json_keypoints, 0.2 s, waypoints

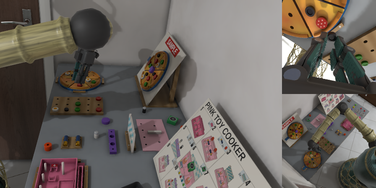R 631 8 75, -31 -5 -95, 16 -99 0, 18. Camera 280 -1102 683, 47 73 -50, 87 -48 11
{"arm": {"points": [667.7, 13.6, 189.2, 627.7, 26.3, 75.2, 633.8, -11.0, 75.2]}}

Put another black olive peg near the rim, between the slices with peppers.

{"arm": {"points": [703.6, 54.7, 188.3, 665.1, 65.5, 74.0, 670.0, 33.0, 74.0]}}
